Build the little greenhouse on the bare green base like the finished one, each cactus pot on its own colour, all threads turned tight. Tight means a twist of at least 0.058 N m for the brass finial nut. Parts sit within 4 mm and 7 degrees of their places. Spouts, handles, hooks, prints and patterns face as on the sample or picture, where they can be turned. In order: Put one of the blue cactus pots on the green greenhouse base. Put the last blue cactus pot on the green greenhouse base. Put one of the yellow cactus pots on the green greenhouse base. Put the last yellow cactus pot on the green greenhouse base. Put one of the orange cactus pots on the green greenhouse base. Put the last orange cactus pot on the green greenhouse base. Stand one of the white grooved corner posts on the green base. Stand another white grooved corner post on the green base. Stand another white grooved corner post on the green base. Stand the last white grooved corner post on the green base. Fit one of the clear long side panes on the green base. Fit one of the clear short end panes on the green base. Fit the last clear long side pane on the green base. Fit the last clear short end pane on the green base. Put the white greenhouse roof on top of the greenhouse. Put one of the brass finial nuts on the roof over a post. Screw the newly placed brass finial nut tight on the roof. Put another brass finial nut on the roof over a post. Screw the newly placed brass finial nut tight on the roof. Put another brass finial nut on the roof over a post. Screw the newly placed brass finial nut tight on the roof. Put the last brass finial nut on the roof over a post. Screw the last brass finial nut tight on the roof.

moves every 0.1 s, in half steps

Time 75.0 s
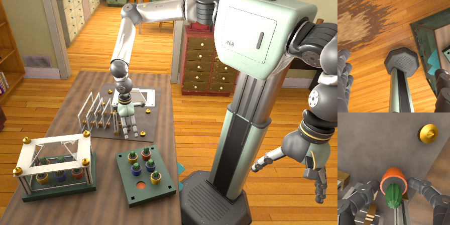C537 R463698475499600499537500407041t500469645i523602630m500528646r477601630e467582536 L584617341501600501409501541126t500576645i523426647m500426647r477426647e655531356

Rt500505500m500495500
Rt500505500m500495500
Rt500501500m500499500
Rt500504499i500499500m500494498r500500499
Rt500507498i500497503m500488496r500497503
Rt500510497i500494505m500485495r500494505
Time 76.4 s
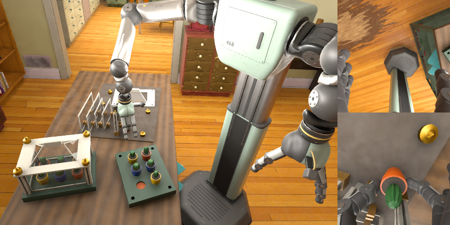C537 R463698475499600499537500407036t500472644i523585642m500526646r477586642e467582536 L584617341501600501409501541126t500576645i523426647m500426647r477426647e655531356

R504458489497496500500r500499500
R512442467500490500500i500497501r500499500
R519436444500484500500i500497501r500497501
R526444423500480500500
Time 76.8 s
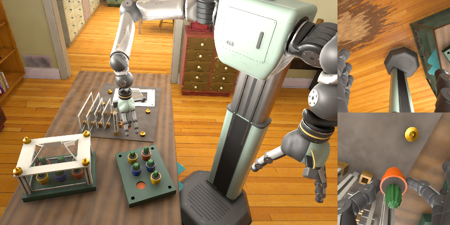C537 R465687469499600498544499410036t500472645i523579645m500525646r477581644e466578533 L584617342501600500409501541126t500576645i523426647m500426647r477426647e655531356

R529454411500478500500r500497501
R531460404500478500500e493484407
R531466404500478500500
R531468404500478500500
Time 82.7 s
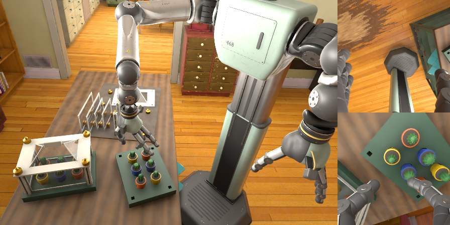C537 R476670420500600499595500468043t500469645i523602629m500529646r477599632e471568485 L584617341501600501409501541126t500576645i523426647m500426647r477426647e655531356

R456476596502486499500t500501500i500501500m500499500r500503497e470474588 Le493500498
R456478596500486500500t500504500m500496500e475476588
R454480600500486500500m500497501e481476592
R454484600500486500500t500501500m500500501
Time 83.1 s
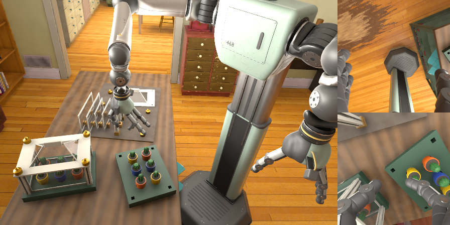C537 R466666440500600498598500478036t500472645i523602630m500526647r477598633e465562506 L584617341501600501409501541126t500576645i523426647m500426647r477426647e655531356

R454484597500486500500t500503500i500499500m500494499r500503497
R456486596502486499500t500501501i500501499m500498500r500504496
R460490585502486499500t500501500m500497499
R464494577500488500500t500505499i500501499m500492498r500503497
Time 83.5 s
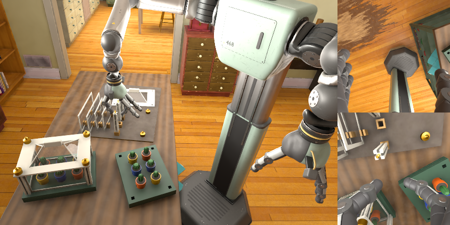C537 R456663460500600498599500489032t500473645i523600631m500523646r477598633e464560526 L584617342501600501409501541126t500576645i523426647m500426647r477426647e655531356

R471498561500492500500t500501500i500503497m500501500r500504496
R479502547500494500500
R488508527r500504497
R497512512501498502500
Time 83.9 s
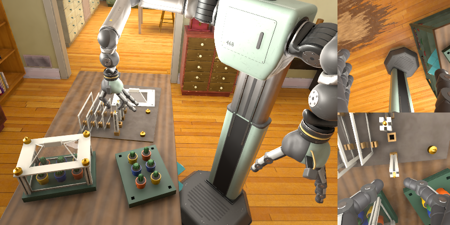C537 R452664468500600498600500492031t500475645i523599632m500523646r477598634e466561535 L584617342501600501409501541126t500576645i523426647m500426647r477426647e655531356

R501508504i500503497r500504496
R501502502r500503497
hold
Ri500503498
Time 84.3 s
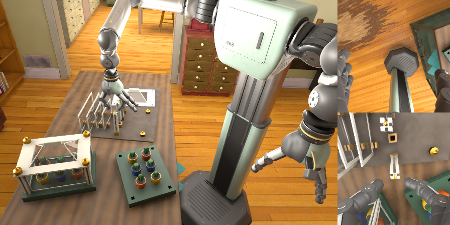C537 R452665468500600499600500493032t500474645i523599633m500524646r477602630e465561535 L584617341501600501409501541126t500576645i523426647m500426647r477426647e655531356

hold
Ri500504496
R502500499i500502498
R503500498
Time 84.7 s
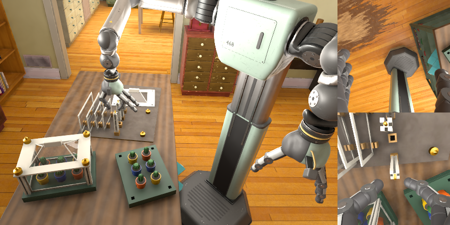C537 R452665468500600499600500493032t500474645i523602630m500524646r477602629e465561534 L584617341501600501409501541126t500576645i523426647m500426647r477426647e655531356

hold
hold
hold
R502508503e498496491
R505518503500498500500
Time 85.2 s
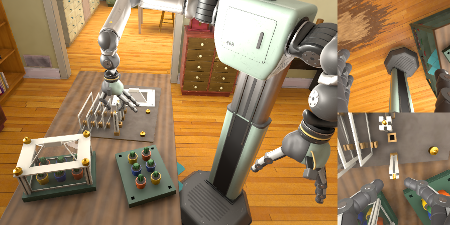C537 R452666468500600499600500493032t500474645i523602629m500524646r477602629e465561534 L584617341501600501409501541126t500576645i523426647m500426647r477426647e655531356

R504530502
R504538502500498500500
R504538502
R502532503t500502500m500499500
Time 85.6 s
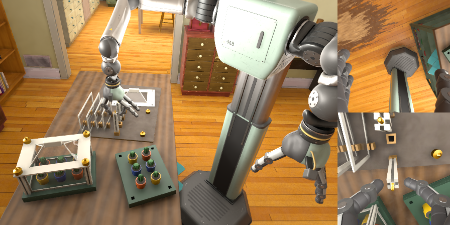C537 R453674468500600499600500494032t500474645i523602629m500524646r477602629e465564532 L584617341501600501409501541126t500576645i523426647m500426647r477426647e655531355

R502522503m500497499
R501512502t500510497i500496503m500485495r500497503
Rt500501500i500501500m500499500r500501500
R501500502t500507498i500499501m500492498r500498501
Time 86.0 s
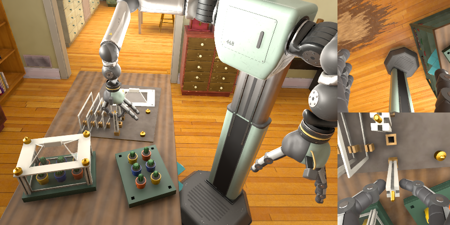C537 R453678468500600499600500494018t500480644i523600631m500516644r477602630e465566531 L584617341501600501409501541126t500576645i523426647m500426647r477426647e655531356

Rt500499501i500502498m500505503r500501499
Rt500502501m500500502
Rt500502501m500499502
Rt500503501
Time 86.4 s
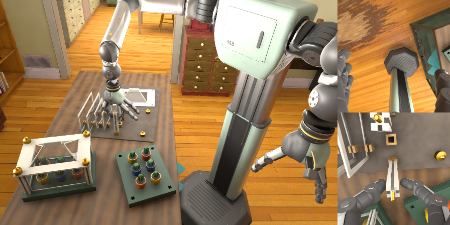C537 R453678468500600499600500494019t500481645i523602629m500517646r477600631e465566531 L584617341501600501409501541126t500576645i523426647m500426647r477426647e655531356

Rt500504500m500495500
Rt500504500m500495500
Rt500506498i500500501m500489496r500501499
Rt500520490i500498502m500470483r500499501
Rt500531481i500494505m500455467r500496503
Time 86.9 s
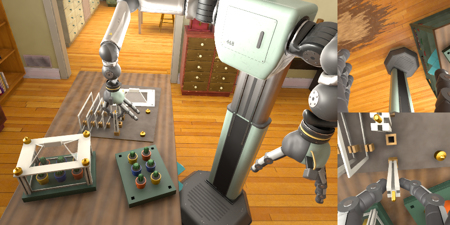C537 R453678468500600499600500494012t500484645i523602629m500513646r477600631e465566531 L584617341501600501409501541126t500576645i523426647m500426647r477426647e655531356

Rt500534478i500494505m500453462r500493505
Rt500534479i500494505m500453463r500493505
Rt500533480i500494505r500493505
Ri500493505r500493504
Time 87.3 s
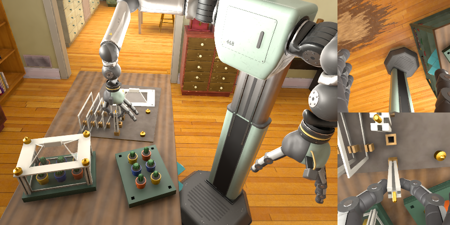C537 R453678468500600499600500494010t500485643i523595635m500513646r477592637e465566531 L584617341501600501409501541126t500576645i523426647m500426647r477426647e655531356

Ri500493504r500493504
Ri500493504r500493504
R501496502i500493504r500493504
R501480502i500493504r500493504
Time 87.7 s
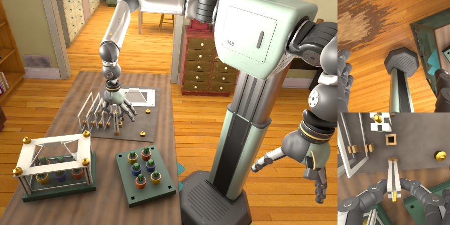C537 R453678468500600499600500494010t500485643i523587641m500513646r477584642e465566531 L584617341501600501409501541126t500576645i523426647m500426647r477426647e655531356

R503460500i500493504r500494503
R503436495500498500500i500494503
R508420481500494500500
R518430452499490498500e498464466
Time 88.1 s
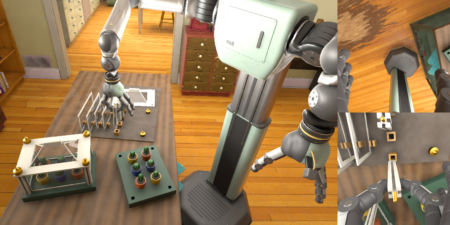C537 R453665466500600498600500496010t500486643i523579645m500513646r477578645e465561533 L584617342501600501409501541126t500576645i523426647m500426647r477426647e655531356

R529450421500488497500
R533468403502488499500
R535480396502488499500
R536492400500486497500
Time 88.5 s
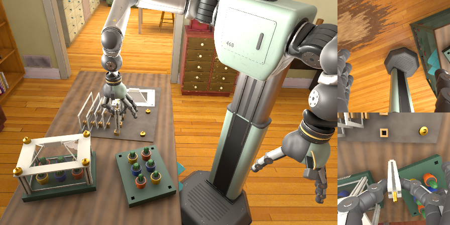C537 R459658450501600499600499504010t500486643i523579645m500513646r477578645e465557515 L584617341501600501409501541126t500576645i523426647m500426647r477426647e655531356

R537496402499486498500
R537500402499488498500
R536502400499488498500e526504393
R535506402499486498500e532506396
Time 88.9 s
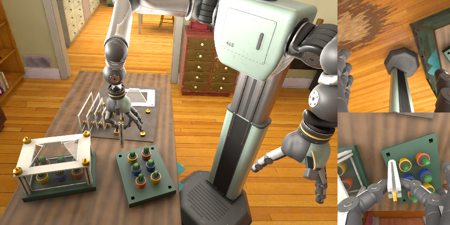C537 R468658425503600499599497515010t500486643i523579645m500513646r477578645e468557493 L584617341501600500409501541126t500576645i523426647m500426647r477426647e655531356

R535508402499486498500e539510398
R535510402499488498500e548516399
R535510402499488498500e558518396
R534514404499486498500
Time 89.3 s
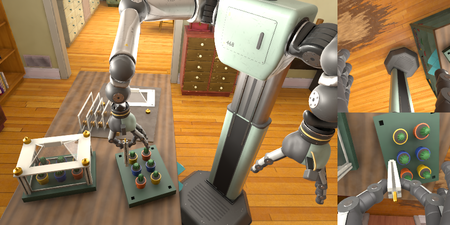C537 R475660402505600500597495525010t500486643i523579645m500513646r477578645e479560471 L584617341501600501409501541126t500576645i523426647m500426647r477426647e655531356

R534516407499486498500
R530520418502488499500
R526516426500490500500
R519518444497494500500
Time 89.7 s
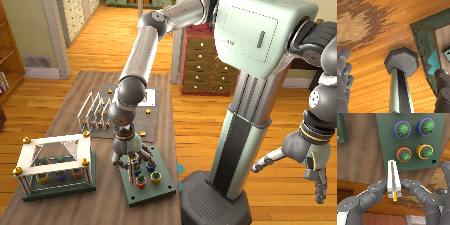C537 R482665383507600502594493534010t500486643i523579645m500513646r477578645e498567450 L585617341501600501409501541126t500576645i523426647m500426647r477426647e655530355

R512520463497496500500e579548448
R505518483e557542465
R503514498498498501500e530526484
Re512512496
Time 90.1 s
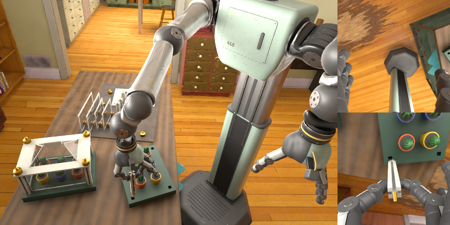C537 R484669377507600501593493536010t500486643i523579645m500513646r477578645e509574443 L585617341501600501409501541126t500576645i523426647m500426647r477426647e655531356

R501502507
hold
hold
hold
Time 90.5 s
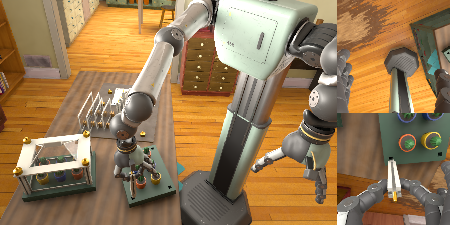C537 R484670377507600501593493536010t500486643i523579645m500513646r477578645e509575443 L584617341501600501409501541126t500576645i523426647m500426647r477426647e655531356

R502498509i500499500m500452462
R500500510
R500502510500500503500
R501504512
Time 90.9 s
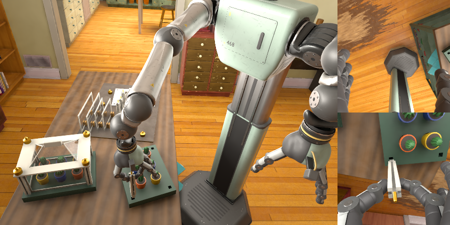C537 R484670377506600501593494536010t500486643i523578645m500513646r477578645e509575444 L584617341501600501409501541126t500576645i523426647m500426647r477426647e655531356

R501506512
R503508510
R502508509500500503500
R503506508
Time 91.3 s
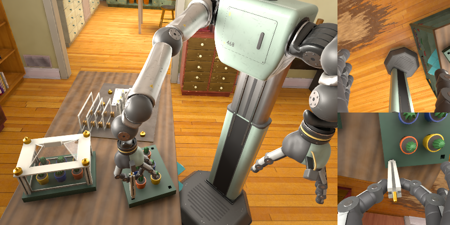C537 R483672378505600501593495536010t500486643i523578645m500513646r477578645e508576444 L584617341501600501409501541126t500576645i523426647m500426647r477426647e655531356

R503506508
R502506506
R501506507
R502504509
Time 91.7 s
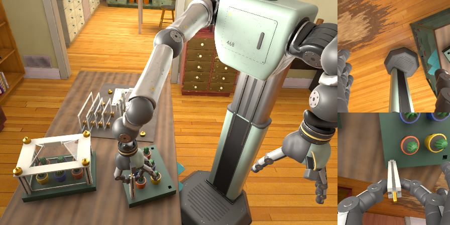C537 R483674378504600501593495536010t500486643i523578645m500513646r477578645e509577444 L585617341501600501409501541126t500576645i523426647m500426647r477426647e655531356

R502504509
hold
hold
hold
R502510509
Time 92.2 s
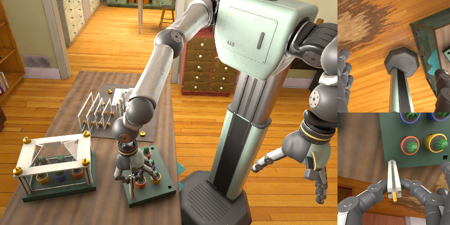C537 R483674378504600501593496536010t500486643i523578645m500513646r477578645e509577444 L585617341501600501409501541126t500576645i523426647m500426647r477426647e655531356

R502516509
R502522509
R503526508
R503528508
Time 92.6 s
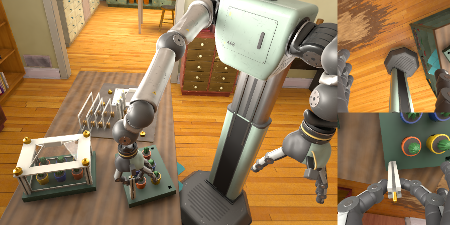C537 R483677378504600501593496536010t500486643i523578645m500513646r477578645e511580443 L585617341501600501409501541126t500576645i523426647m500426647r477426647e655531356

R503528508e515524496
R502524509e506516498
R503522510e506514498
R503522510503500500500e507512499
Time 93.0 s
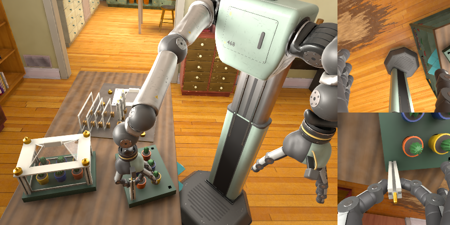C537 R483679378504600501593496536010t500486643i523578645m500514645r477578645e512582443 L585617342501600501409501541126t500576645i523426647m500426647r477426647e654531356

R503522510e509514498
Re507516499
hold
hold
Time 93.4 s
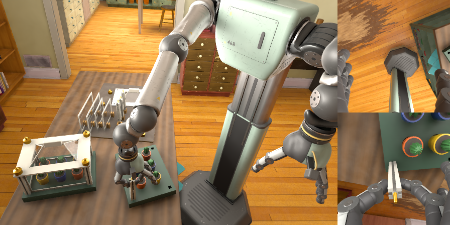C537 R483679378504600502593496536010t500486643i523578645m500514645r477578645e513581443 L585617341501600501409501541126t500576645i523426647m500426647r477426647e654531356

R503514510500500500500
R503508510
R502504509501502502500
R502500509
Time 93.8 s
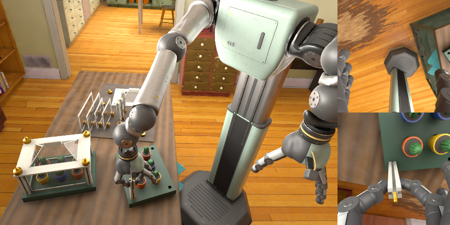C537 R483679378504600502593496536010t500486643i523578645m500514645r477578645e512580443 L584617341501600501409501541126t500576645i523426647m500426647r477426647e654531356

hold
R503500510t500525486m500461475
R503498510t500509496m500485494
Rt500500499m500500501
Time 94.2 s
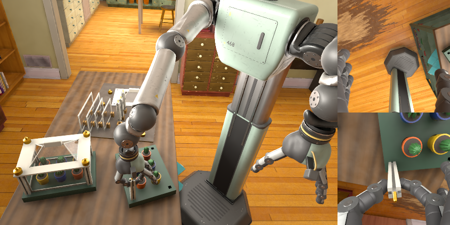C537 R484679378503600502593496535010t500486643i523578645m500514646r477578645e511579443 L585617341501600501409501541126t500576645i523426647m500426647r477426647e655531356

Rt500500499
Rt500500499m500500499
Rt500500499m500500499
Rt500498500i500502499m500502499r500502499
Rt500492501i500509495m500508500r500509495
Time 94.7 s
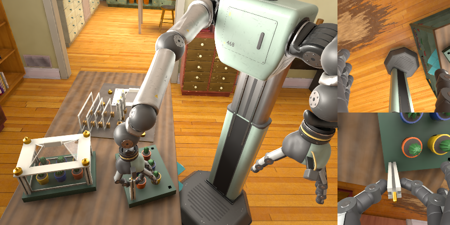C537 R483679378503600502593496535016t500483643i523578645m500516646r477578645e511579443 L584617341501600501409501541126t500576645i523426647m500426647r477426647e655531356

Rt500490502i500514493m500509500r500515491
Ri500518489m500506501r500516490
Rt500497501i500514491r500515490
Ri500510492r500510493
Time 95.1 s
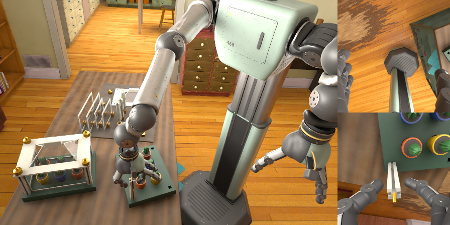C537 R483679378503600502593496535032t500474645i523596635m500524647r477596635e511579443 L584617341501600501409501541126t500576645i523426647m500426647r477426647e655531356

R502496506i500506495r500506495
Ri500504497
Rr500501499
Ri500501499r500504496
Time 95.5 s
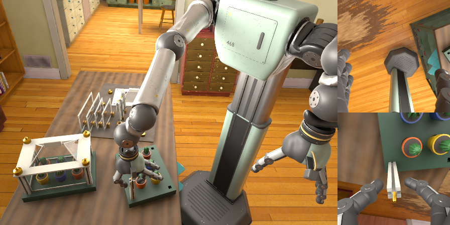C537 R484679378503600502593496535032t500475645i523603629m500524647r477599632e511579443 L584617341501600501409501541126t500576645i523426647m500426647r477426647e655531356

Rr500504496
hold
Rr500503498
R502498509
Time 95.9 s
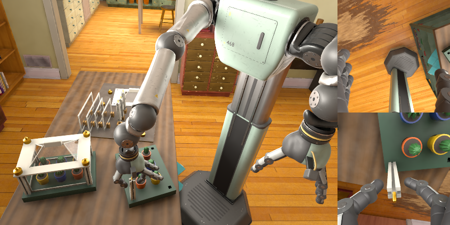C537 R483679378503600502593496535032t500475645i523599632m500524647r477600631e511579443 L584617341501600501409501541126t500576645i523426647m500426647r477426647e655531356

R503498513i500503498
hold
Ri500504497
hold
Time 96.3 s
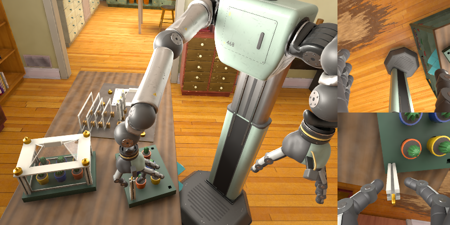C537 R484679379503600502593496535032t500475645i523602629m500524647r477602629e509578444 L584617341501600501409501541126t500576645i523426647m500426647r477426647e655531356

hold
R502482506
R500464510
R496446521500502500500
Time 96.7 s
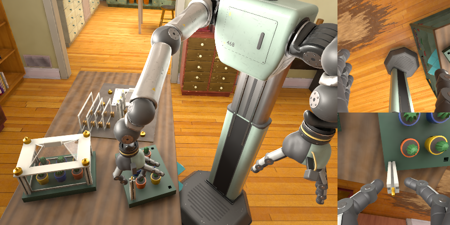C537 R484674379503600502594496535032t500475645i523601630m500524647r477603629e507575445 L585617341501600501409501541126t500576645i523426647m500426647r477426647e655531356

R493440539500504500500
R485454568500508500500
R476472593500512500500
R475484604499512498500
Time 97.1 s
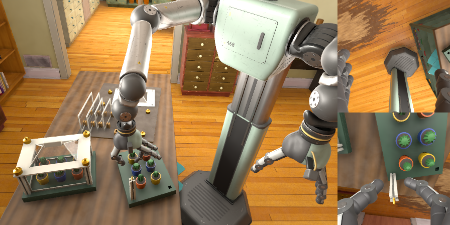C537 R479665394502600501596497529032t500475645i523601630m500524647r477603629e488563459 L584617341501600501409501541126t500576645i523426647m500426647r477426647e655531356

R476488603499512498500
R476490603500512500500
R478492601500512500500
R476494603500512500500
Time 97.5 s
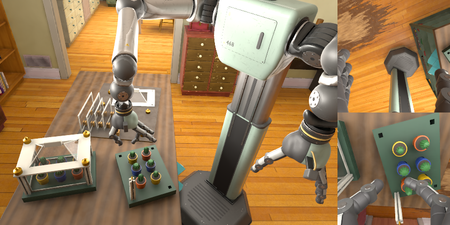C537 R474663413502600500598498521032t500475645i523601630m500524647r477603629e473560480 L584617341501600501409501541126t500576645i523426647m500426647r477426647e655531356

R474494602500514500500
R472494603500514500500e471488589
R475494604500512500500
R475494601500512500500
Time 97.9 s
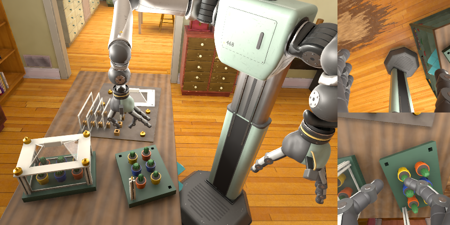C537 R468662434502600499599498511032t500475645i523601630m500524647r477603629e466557502 L584617341501600501409501541126t500576645i523426647m500426647r477426647e655531356

R474496602501512502500
R475498601501512502500
R474498602500512500500
R474498602500514500500
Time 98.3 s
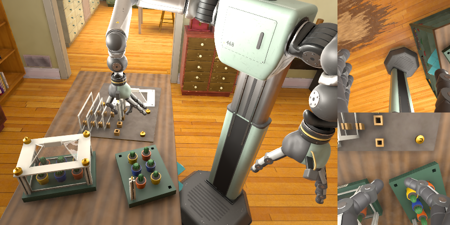C537 R462662459501600499600499501032t500475645i523601630m500524647r477603629e464558524 L584617341501600501409501541126t500576645i523426647m500426647r477426647e655531356

R475498601501514502500e510500587
R475500598501512502500e514502583
R476500593500510500500e519504579
R480502584500510500500
